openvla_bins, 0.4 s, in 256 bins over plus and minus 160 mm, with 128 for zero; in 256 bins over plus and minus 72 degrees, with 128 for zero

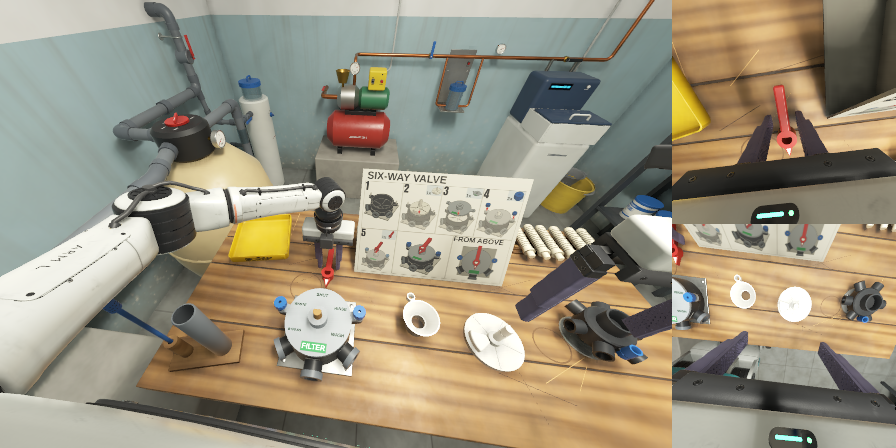R 335 127 305, 0 69 72, 99 11 -11, 128. L -20 119 677, -1 71 70, 99 9 -8, 42. Base. Head 9 46. Camera 587, 0 -69 -72

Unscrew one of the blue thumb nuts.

128 128 128 128 128 128 255 125 105 96 128 128 128 83 128 128 128 128 128
